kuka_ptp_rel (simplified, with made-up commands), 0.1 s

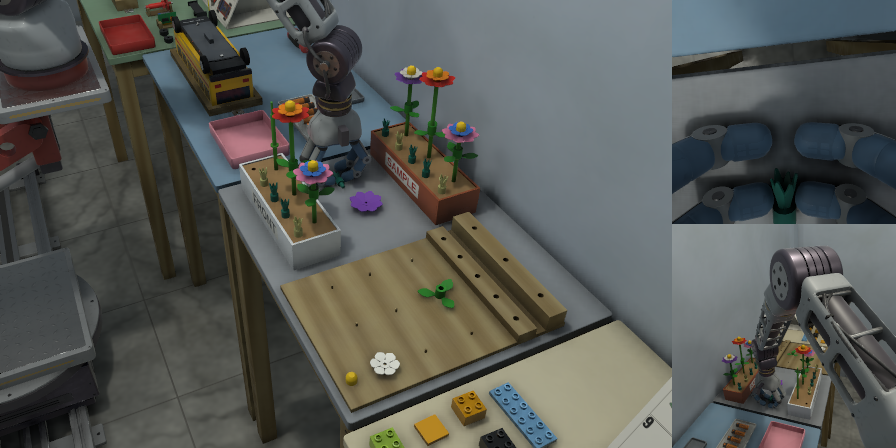R joints 46 54 89 1 37 -41, 720 -444 -3, 0 1 -100, 100 -8 0, 11, tips 19 -13 130, 18 14 131, -18 14 130, -18 -14 130. Torso joints 408. Base. Camera 286 -1369 734, 33 69 -64, 90 -43 0

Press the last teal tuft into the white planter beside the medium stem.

GRIP(4.7)
SET_thumb({thumb_x 0.0, thumb_y 1.7, thumb_z -0.6})
SET_index({index_x 0.0, index_y -2.7, index_z -0.5})
SET_middle({middle_x 0.0, middle_y -2.9, middle_z -0.5})
SET_ring({ring_x 0.0, ring_y 2.9, ring_z -0.5})
